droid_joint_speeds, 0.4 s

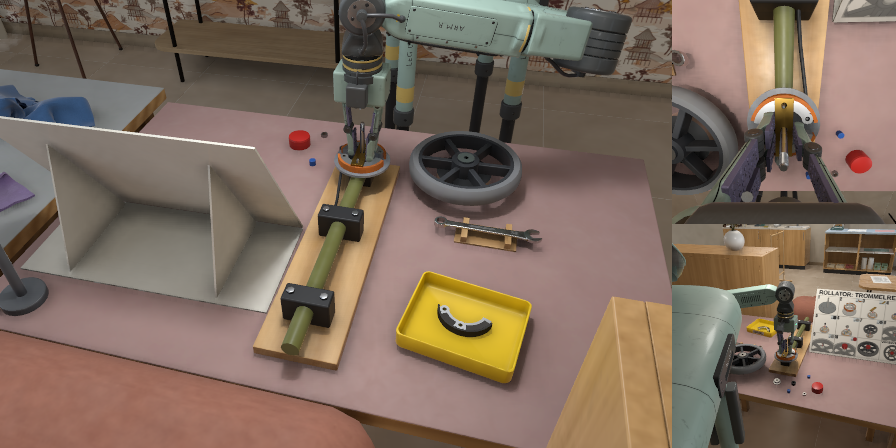R joints -15 103 75 110 73 99 101, 558 -298 892, 0 0 -100, -33 -94 0, 21. Torso joints 564. Base. Camera 1403 -389 1459, -75 4 -66, 7 100 -3

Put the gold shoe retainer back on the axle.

[0.00, 0.00, 0.00, 0.00, 0.00, 0.00, 0.00, 0.70, 0.000, 0.000, 0.000, 0.000]
